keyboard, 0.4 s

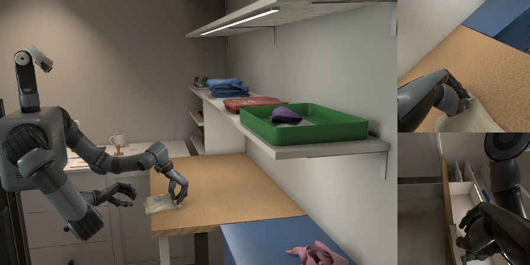R -317 615 1459, 88 47 6, 22 -52 82, 18, tips 16 29 124, 25 64 124, 6 64 125, -14 64 121. L -117 605 1417, -18 98 -1, -97 -18 -14, 0, tips 16 -39 123, 24 -52 125, 6 -52 124, -13 -48 121. Base. Camera 1463, -1 22 98, 100 4 0

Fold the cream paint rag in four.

R> x1 L> a4 f1 j1
